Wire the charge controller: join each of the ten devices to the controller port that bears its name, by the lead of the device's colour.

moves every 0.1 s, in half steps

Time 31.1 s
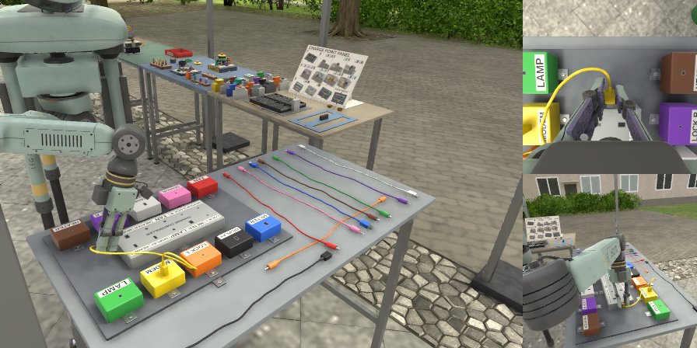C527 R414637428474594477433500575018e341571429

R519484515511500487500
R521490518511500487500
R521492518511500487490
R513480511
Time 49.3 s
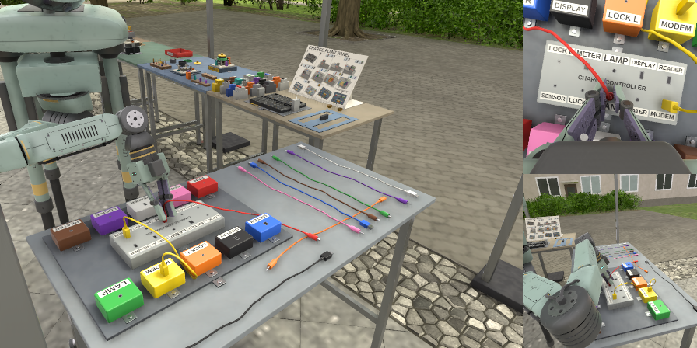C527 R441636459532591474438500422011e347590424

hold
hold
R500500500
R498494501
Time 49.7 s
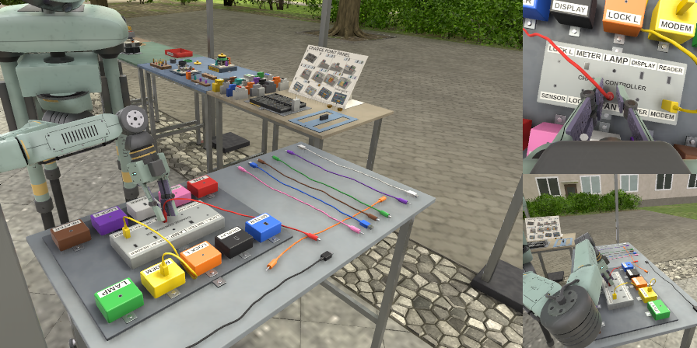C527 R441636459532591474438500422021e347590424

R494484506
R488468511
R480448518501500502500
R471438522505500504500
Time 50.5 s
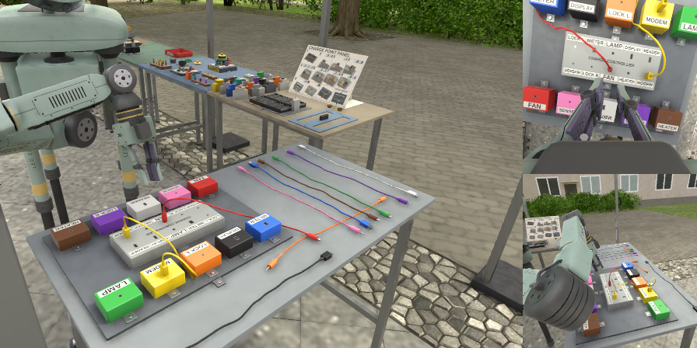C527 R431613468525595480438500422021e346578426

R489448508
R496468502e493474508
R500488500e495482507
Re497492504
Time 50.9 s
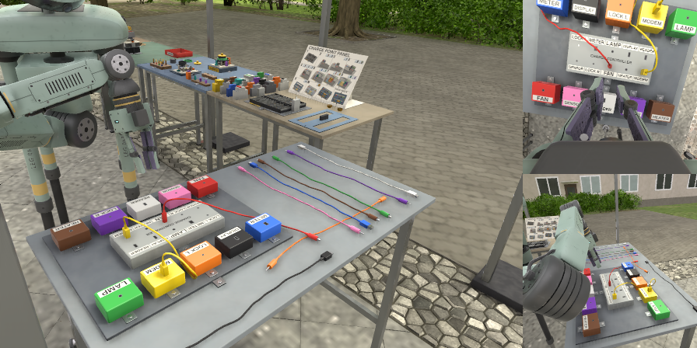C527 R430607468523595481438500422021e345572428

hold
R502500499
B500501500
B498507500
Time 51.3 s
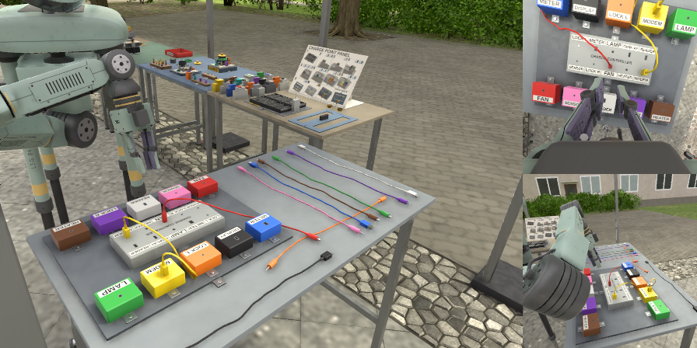C527 R430607468523595481438500422021e346572428

R500500500 B494516500
B491526500
B489532500
B488534500
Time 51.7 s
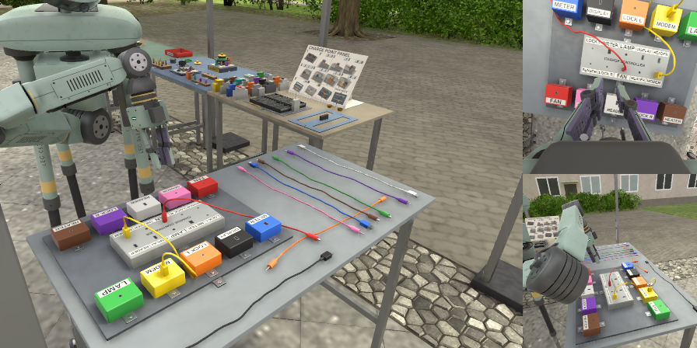C527 R439607476523595481438500422021e353572435

B489533500
B490530500
B492524500
B495515500
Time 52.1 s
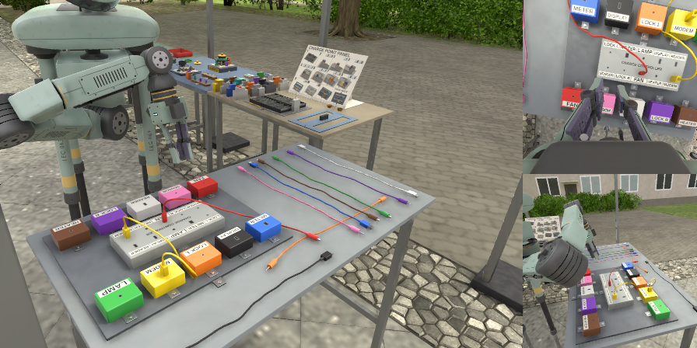C527 R449607485523595481438499422021e364572444

hold
hold
hold
hold
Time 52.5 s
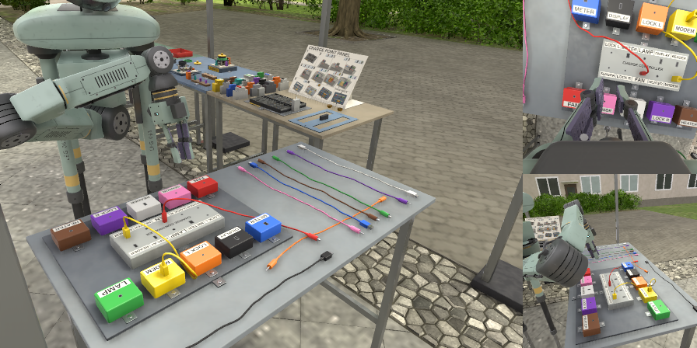C527 R449607485523595481438500422021e365572445

hold
hold
R500498500501500502503
R502490499506500508500
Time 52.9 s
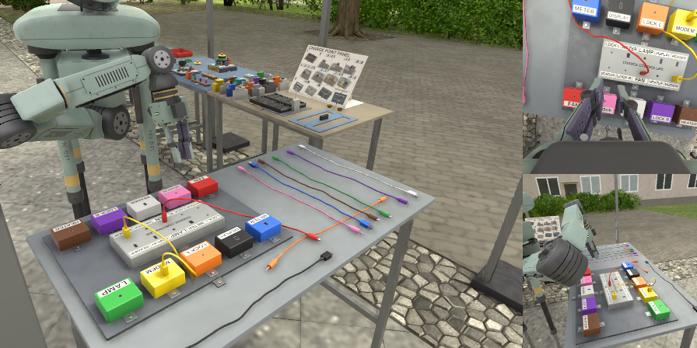C527 R449606485522596482438500422023e365572445

R509482495513506516500
R535478486519526519500
R564482475519548519500
R584490466514564513500
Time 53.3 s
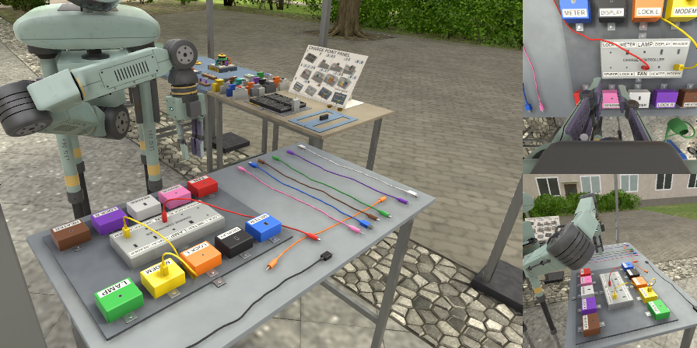C527 R459602481506600492421500439024e375565446

R594498463507572505500
R596500462504576500500e584482509
R594500463504576500500e585498507
R595502465504576500500e582494513
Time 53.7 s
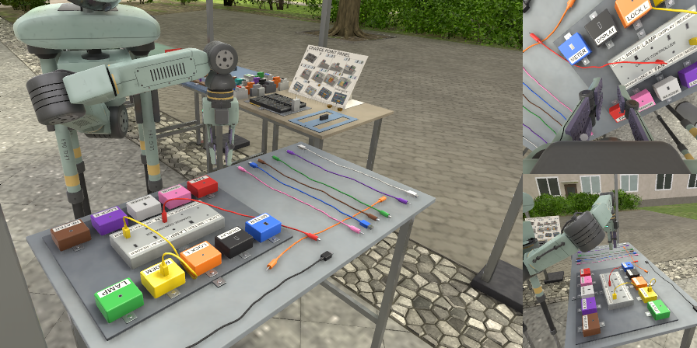C527 R479602473499600495400499491024e393560448

R593502466504576498500e582504513
R588500469501576497500e578516510
R582502472501576497500e572510516
R577502479503574496500
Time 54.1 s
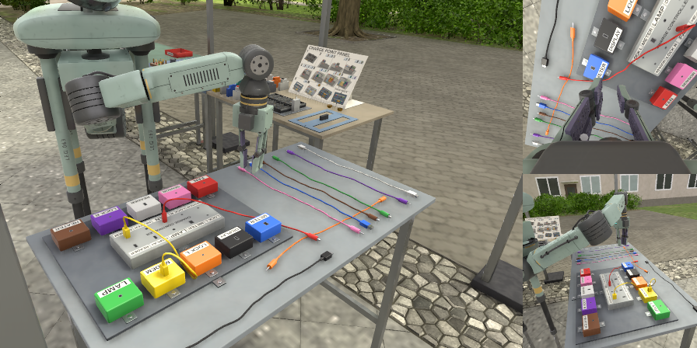C527 R498602467497600499411498546024e411561452

R572502482500574496500
R568502484500574496500
R567502485500576496500
R563502487498578496500
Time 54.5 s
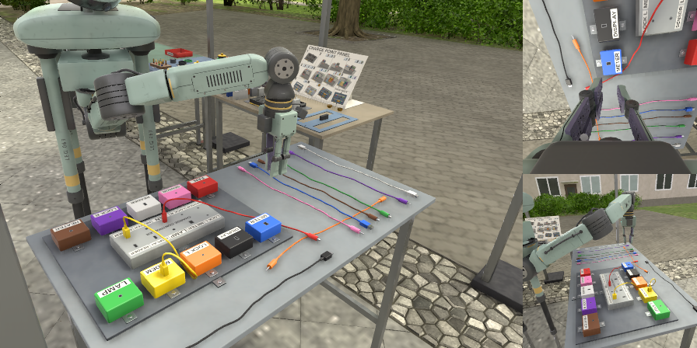C527 R512602463499600500448499586024e423560457

R561500490499578498500
R558500494499578498500
R556502495497576499500
R556504495497576499500
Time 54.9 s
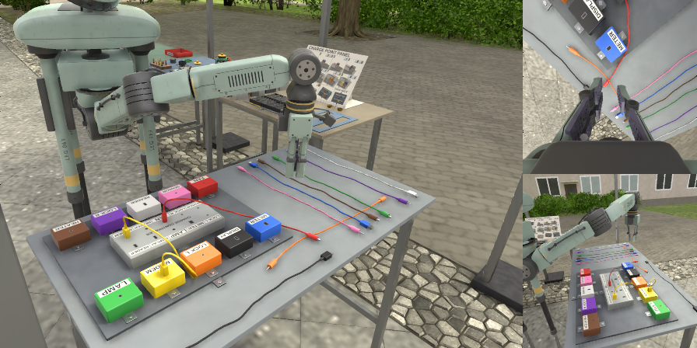C527 R524602462499600500503500600024e435561465

R556508495499576498500
R554530496499574498500
R550556496497566499500
R534590495497544499500
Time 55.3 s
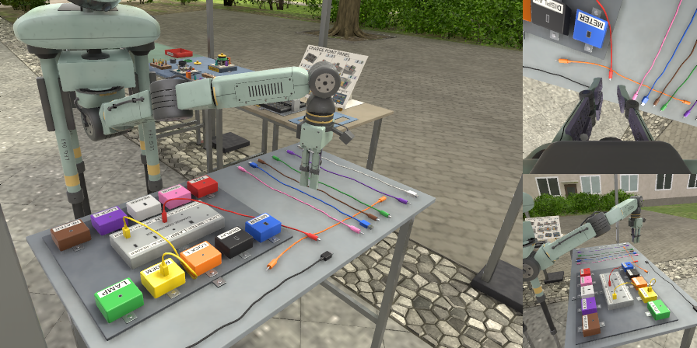C527 R535611461499600500552500586024e448567474

R515610499499518498500
R501614497
R500608500
R500578500500500500500
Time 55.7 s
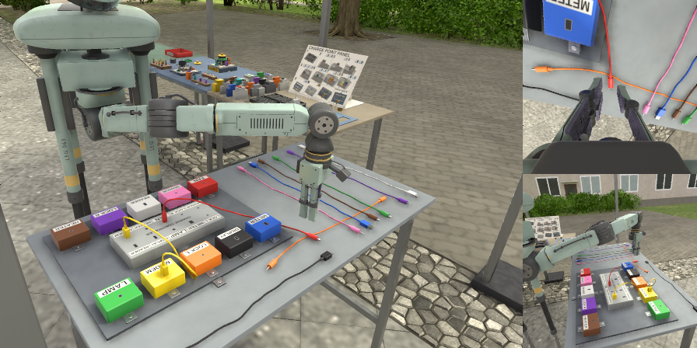C527 R536634461499600500555500583024e446576468

R498546501
R498520501
R500510500
hold
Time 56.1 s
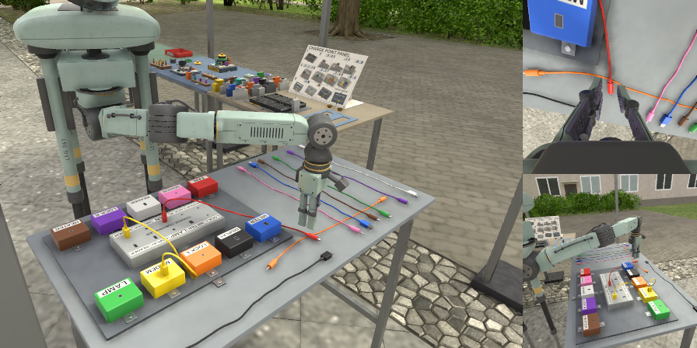C527 R536639460499600500556501583024e446579467

R500500500
hold
hold
R500510500
R500524500500498500500
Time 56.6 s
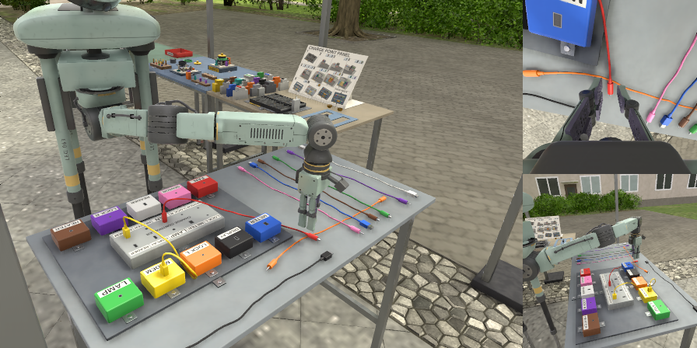C527 R536640461499600500555501583025e446579467

R500538500500496500500
R501544502
R499538503
R500524500
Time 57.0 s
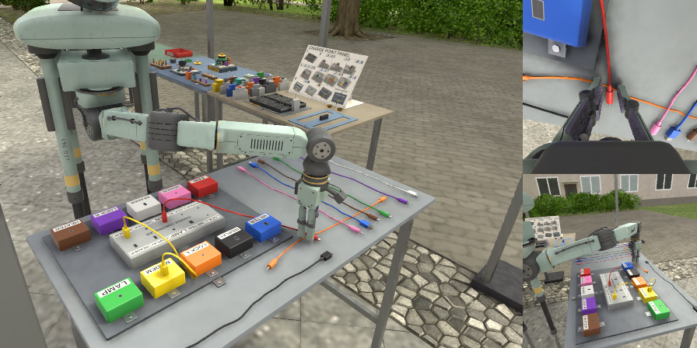C527 R536648461499600500554501584024e446583466

R500514500
R500506500500500500485
hold
hold
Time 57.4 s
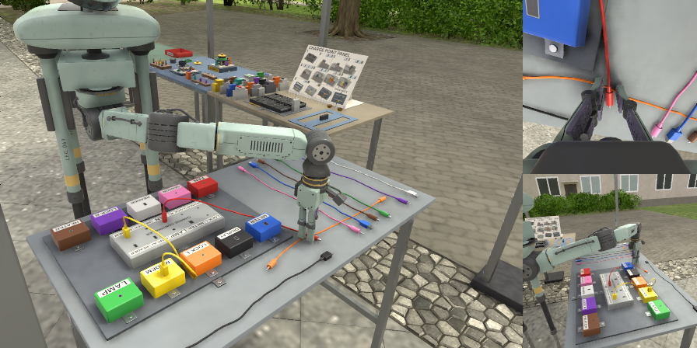C527 R536649461500600500554500584016e446583465

R499504498500500500500
hold
hold
hold
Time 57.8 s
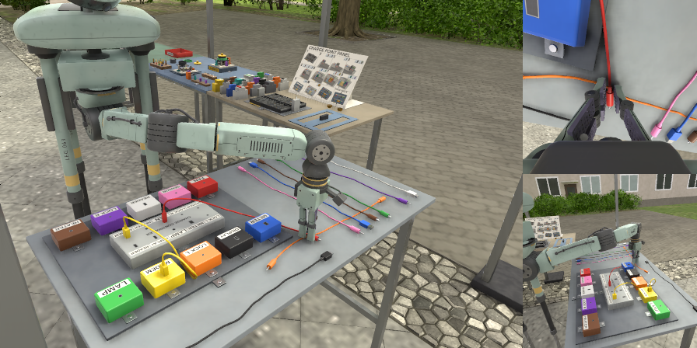C527 R536649461500600500554500584012e446583465

hold
R500490500501500502500
R500470500502502504500
R495440503504506507500
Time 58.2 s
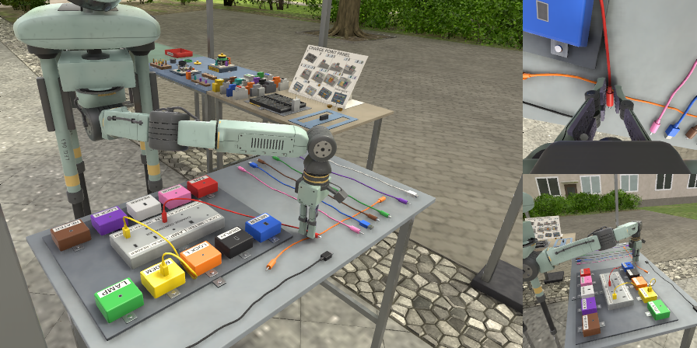C527 R536645461498600501555500584012e447582466

R486420508508508511500
R459422522511512517500
R430446535513514520500
R412472543515516519500
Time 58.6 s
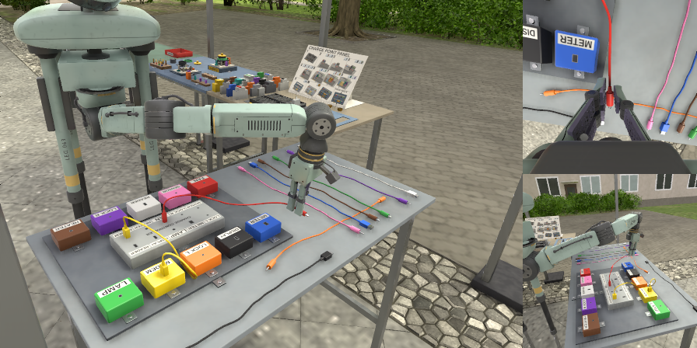C527 R525631466487599510562500578012e445576466

R402490546517516518500e433476452
R398498548517514518500e433480454
R398502548518514520500e434488458
R413516542517514518500
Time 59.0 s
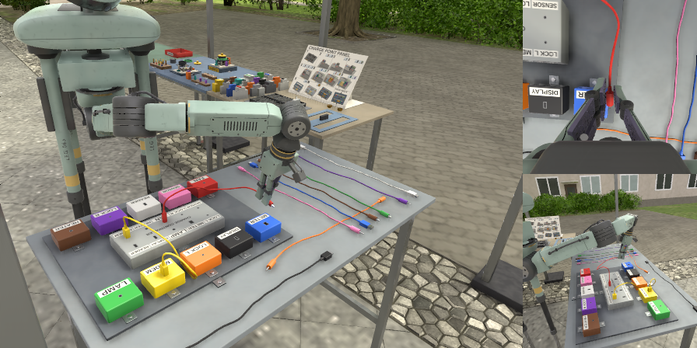C527 R504631476476594523570500571012e430571457

R433532531516512517500
R464542517513510511500
R493540499
R507524492
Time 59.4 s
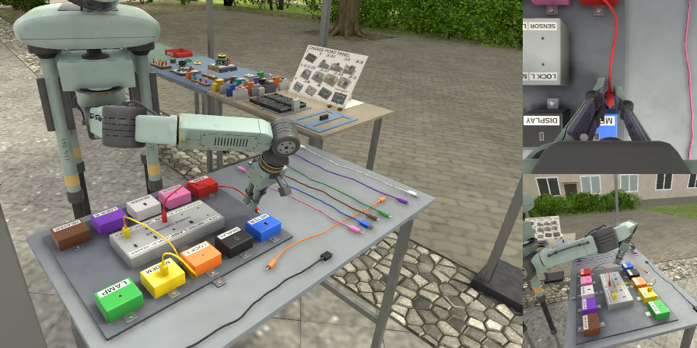C527 R499638478472591531574500567012e425575452

R509502491497500499500
R509490491493500495500
R509484491490500490500
R511484487489500488500
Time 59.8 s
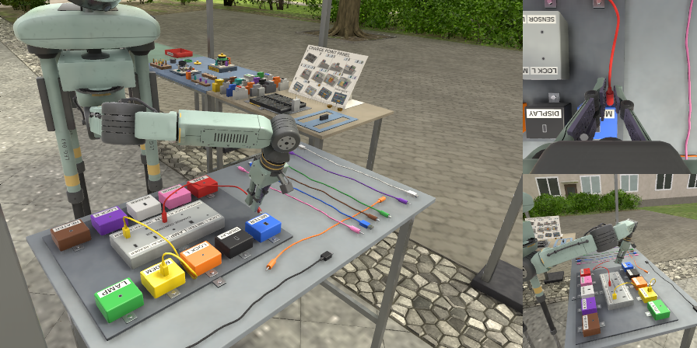C527 R500636477476594526574500567013e425574453

R514486484487500489500
R514492484487500489500
R511492487490500490490
R503482494494496494500
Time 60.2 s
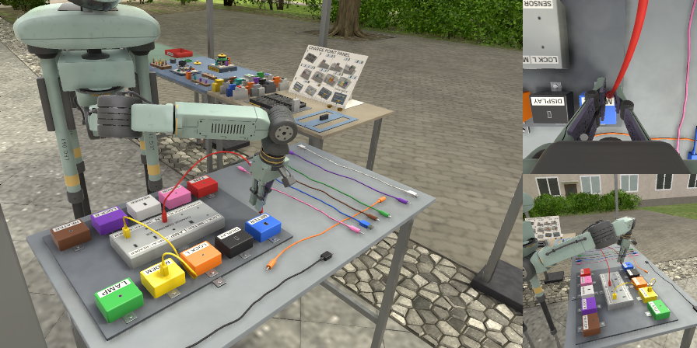C527 R503634474483597519574500567012e423570453

R492470506497492499500
R467468531500482500500
R439478555501472502500e465498485
R423488568501468502500e459508479
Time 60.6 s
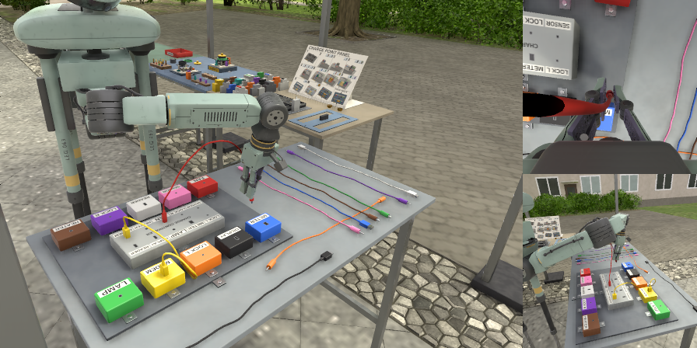C527 R494628482481597515563500578011e419567452

R417496574502466504500
R414500576502464504500
R414500578502464504500
R414500578502464504500
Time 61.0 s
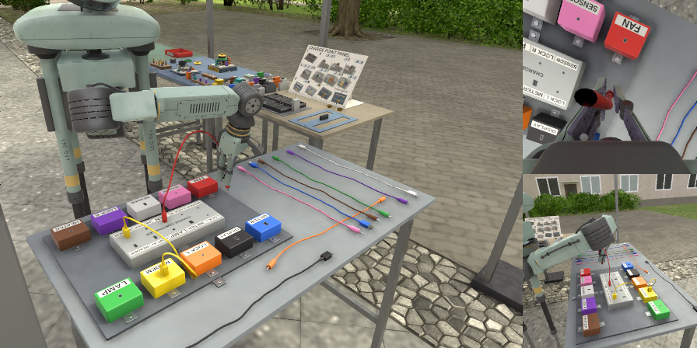C527 R476628498477597509540501592011e411566449

R417500574502466504500e490526485
R419500573504468503500e500534487
R431502562503472505500e503516494
R455510540502480504500
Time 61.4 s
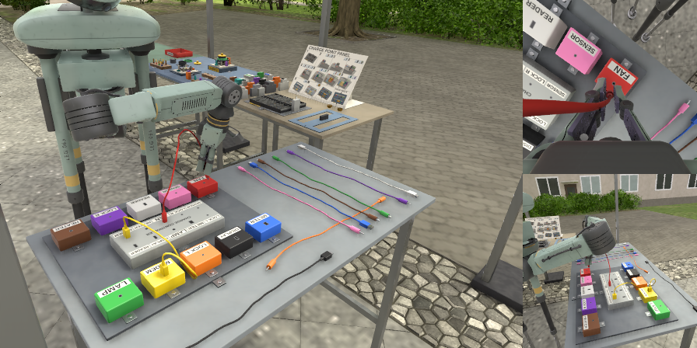C527 R460628512473596504519501598011e410569448

R479516520501488502500
R495514507501494502500
R497508504
R498504501
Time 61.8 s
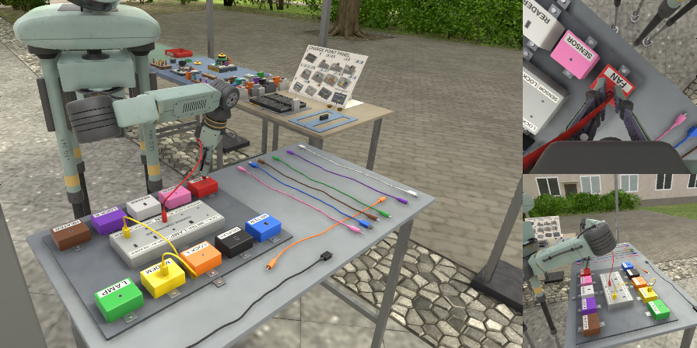C527 R458631514472596503515501599011e411570448

hold
hold
hold
hold
R500502500501500502500
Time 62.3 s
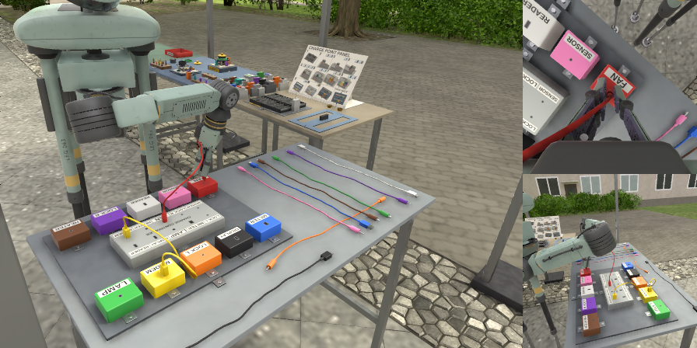C527 R458631514472596504515501599011e411570448

R500504500502500508500
R500504500502500512500
R502506499502500512500
R502508499502500508500
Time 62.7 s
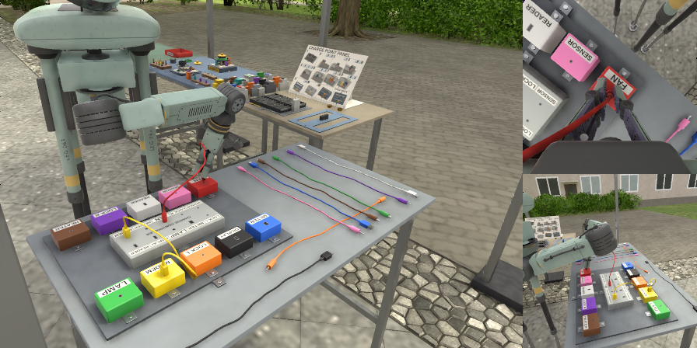C527 R458632514465593505515500599011e414572448

R500508500
R500510500
R500512500
R500514500
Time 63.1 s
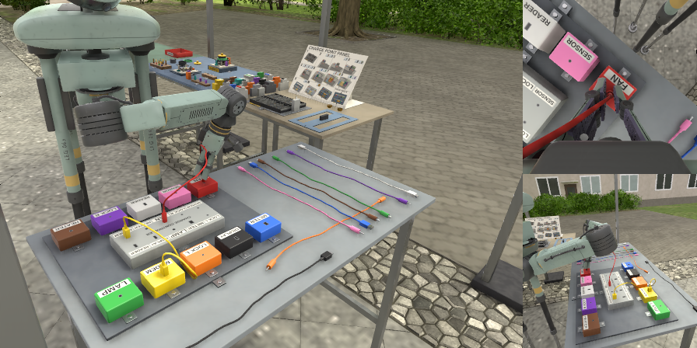C527 R458634514464593505515500599011e415573448

R500518500
R500520500
R500522500
R500522500
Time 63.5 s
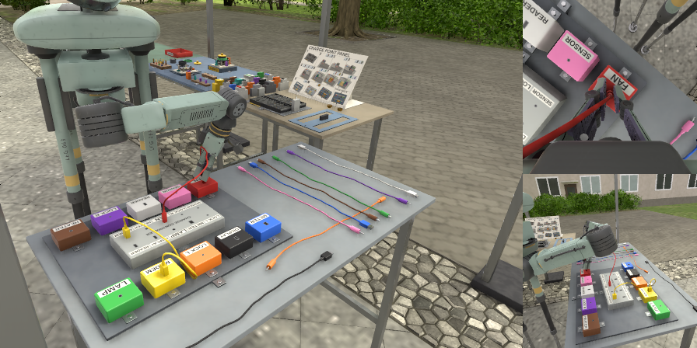C527 R458635514464593505515500599011e415573448

R502500499
R500500500
hold
hold
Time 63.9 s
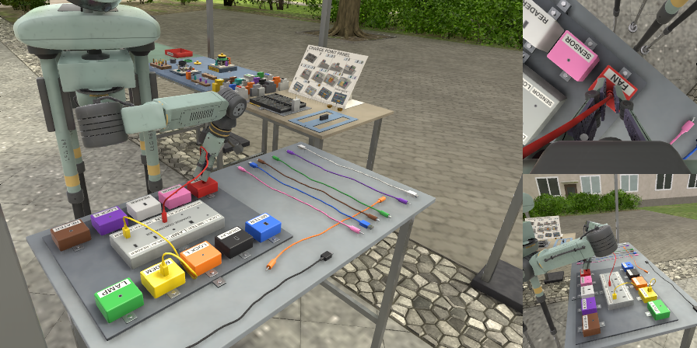C527 R458635514464593505515500599011e415573448

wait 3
R497498499
hold
hold
R500496500
R500494500
R498492501
R498488501
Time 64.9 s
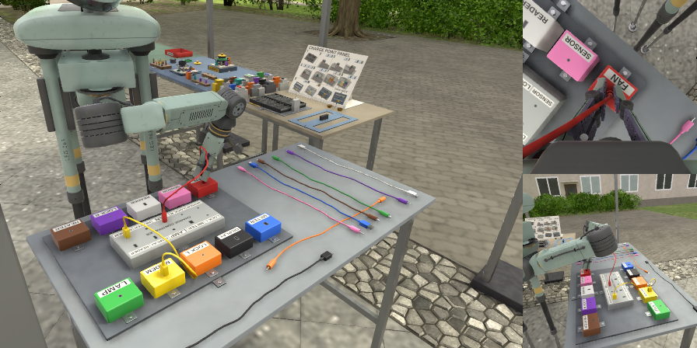C527 R458635514465593506515500599011e414573448

R498484501
R500480500
R500478500
R500480500
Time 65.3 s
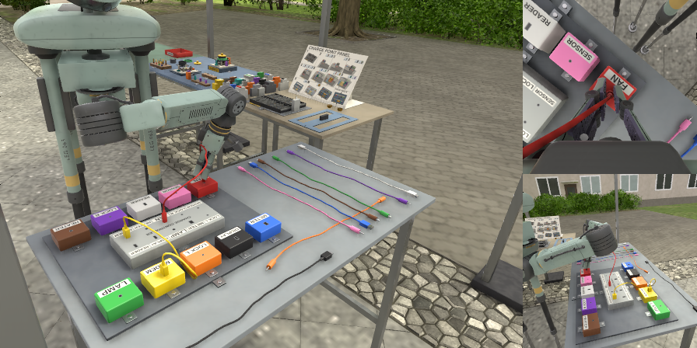C527 R458632514465593506515500599011e414572448

hold
hold
R500502500
hold
hold
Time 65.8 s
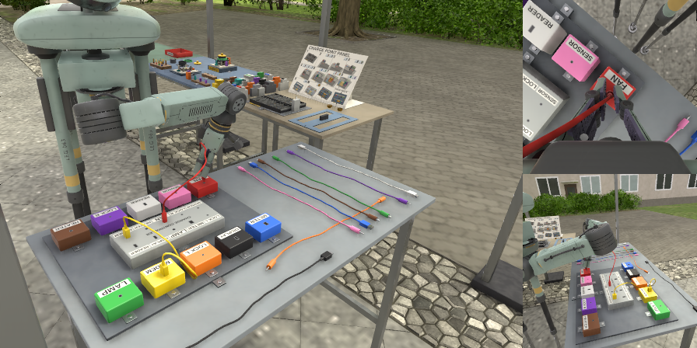C527 R458632514464593505515500599011e414571448

hold
R502500499499500503500
R504500498
R505500497500500504500
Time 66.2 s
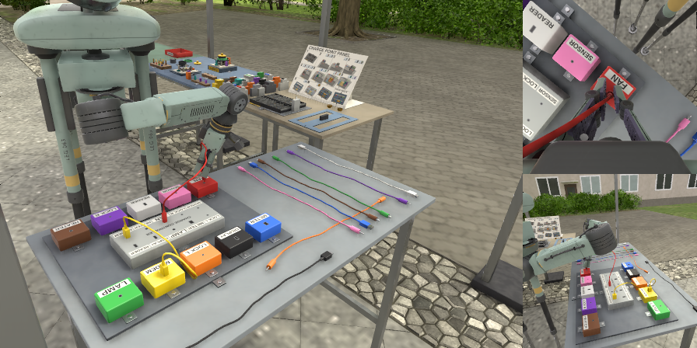C527 R459632513463593505515500599011e415571449

R508500498
R510498497500500504500
R508498498500498504500
R505500497502500504500
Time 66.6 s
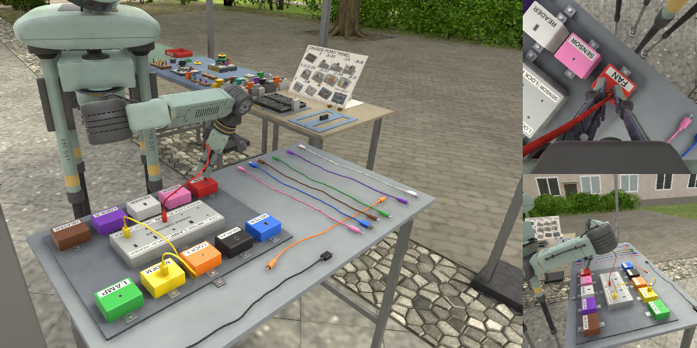C527 R460631513460591505514500599011e417572449

R502502499501500502500
R500504500
R500504500
R500504500
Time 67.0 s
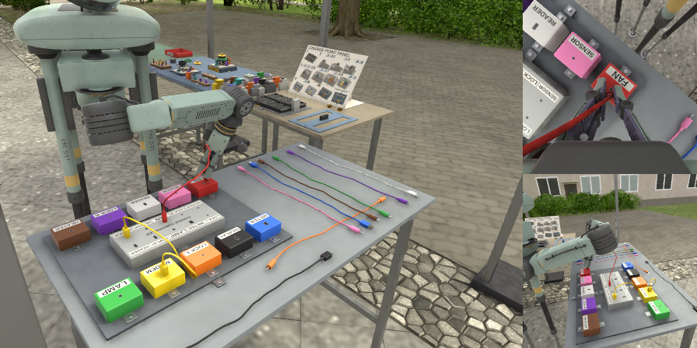C527 R461632513459591506514500599011e418572449

R500504500
R500504500
R500504500
R500506500
R500500500
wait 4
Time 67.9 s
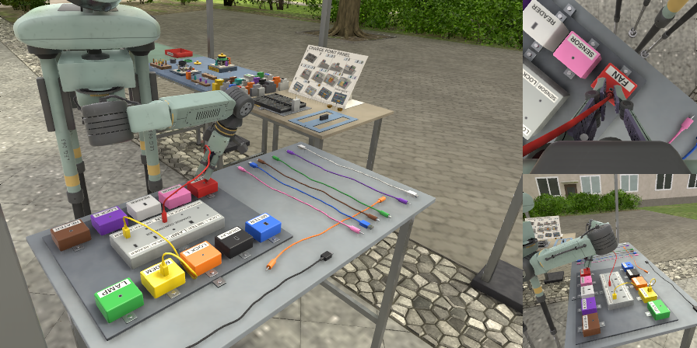C527 R461633513459591506514500599011e418573449

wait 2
R500498500
R489498506
R478498510
R467500515
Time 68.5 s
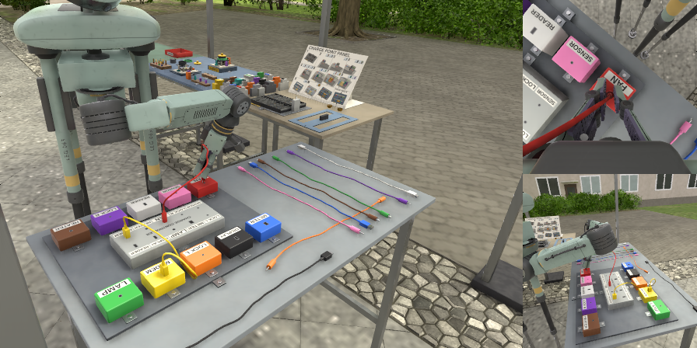C527 R457632514460591506514500599011e417572449

R461500516
R459498517
R459498517
R465500514
